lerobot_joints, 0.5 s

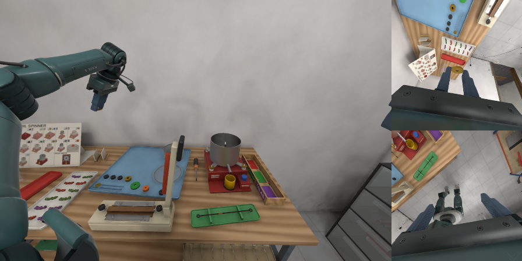R joints 157 34 -121 89 -39 105 -134, 369 -193 1387, 0 0 -100, 0 -100 0, 110. L joints 142 55 -134 59 -100 116 -78, 411 608 1315, -25 47 -85, -89 -46 0, 27. Torso joints 487. Base. Head 25 25. Camera 112 38 1448, 82 38 -42, 42 -91 0
{"right_j1.pos": 157.1, "right_j2.pos": 34.5, "right_j3.pos": -121.0, "right_j4.pos": 89.2, "right_j5.pos": -38.6, "right_j6.pos": 104.9, "right_j7.pos": -133.8, "right_grip.pos": 100, "left_j1.pos": 142.1, "left_j2.pos": 54.9, "left_j3.pos": -133.9, "left_j4.pos": 59.1, "left_j5.pos": -99.8, "left_j6.pos": 115.6, "left_j7.pos": -78.2, "left_grip.pos": 24, "t1.pos": 487.3, "forward.pos": 0.0, "left.pos": 0.0, "turn_left.pos": 0.0, "pan.pos": 24.9, "tilt.pos": 25.1}

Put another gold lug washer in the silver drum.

{"right_j1.pos": 157.1, "right_j2.pos": 34.5, "right_j3.pos": -121.0, "right_j4.pos": 89.1, "right_j5.pos": -38.6, "right_j6.pos": 104.9, "right_j7.pos": -133.8, "right_grip.pos": 100, "left_j1.pos": 143.0, "left_j2.pos": 53.5, "left_j3.pos": -135.4, "left_j4.pos": 58.1, "left_j5.pos": -98.5, "left_j6.pos": 115.6, "left_j7.pos": -78.7, "left_grip.pos": 0, "t1.pos": 487.2, "forward.pos": 0.1, "left.pos": -0.2, "turn_left.pos": 0.0, "pan.pos": 24.8, "tilt.pos": 25.1}
